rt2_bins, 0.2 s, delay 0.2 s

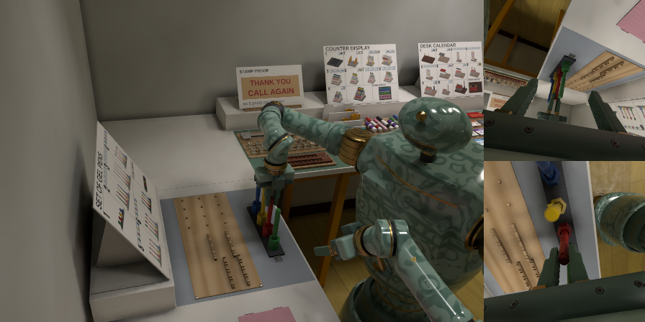R 380 -287 141, 0 0 -100, -97 24 0, 15. L 384 -6 196, -2 -71 -71, 100 -2 0, 80. Base. Camera 990 510 901, -45 -72 -53, -87 50 5

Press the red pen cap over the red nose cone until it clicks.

0 128 128 132 128 128 128 254 128 128 128 128 128 128 70 128 128 128
